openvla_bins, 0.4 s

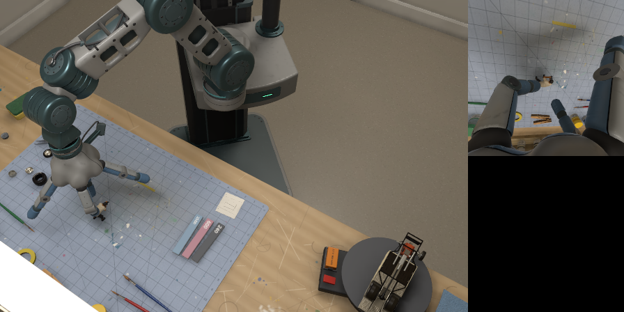R -317 99 989, 7 70 71, 35 65 -68, 36, tips 0 -28 158, 125 0 138, 0 28 158, -124 0 138. Camera 1758, 0 -57 -82

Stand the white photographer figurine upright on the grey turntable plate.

128 141 146 128 131 131 58 128 128 128 128 128 128 128 128 128 128 128 128
